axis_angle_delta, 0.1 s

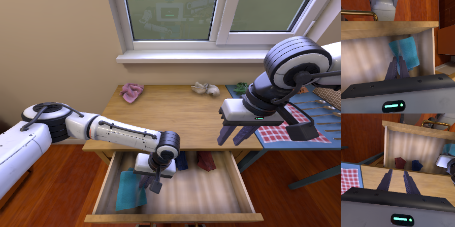R 358 -187 958, 9 0 -100, 1 100 0, 41. L 285 106 763, -14 39 -91, 0 92 40, 9. Base. Head 0 45. Camera 151 0 1290, 71 0 -71, 0 -100 0

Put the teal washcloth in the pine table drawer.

right position: 0.0 0.0 0.0
left position: 0.0 -0.8 -0.7; rotation: 1.00 -0.01 -0.08 4.1; gripper: 0.6
base: 0.0 0.0 0.0
